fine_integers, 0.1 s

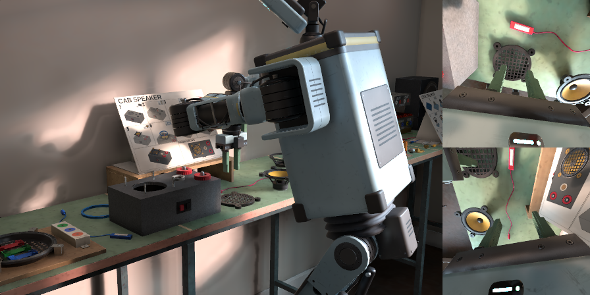R 471 -249 189, 0 0 -100, 100 6 -1, 64. L 398 -108 114, 0 0 -100, -21 -98 0, 41. Base. Camera -522 1399 576, 53 -82 -22, -84 -54 0
47131,-24901,18890,-21493,-22895,90,6447,39825,-10779,11437,-31217,3354,-35,4090,0,0,0

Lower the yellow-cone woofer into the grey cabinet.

47143,-24894,18879,-21492,-22895,89,6447,39835,-10749,11424,-31225,3353,-36,4090,49,49,-82
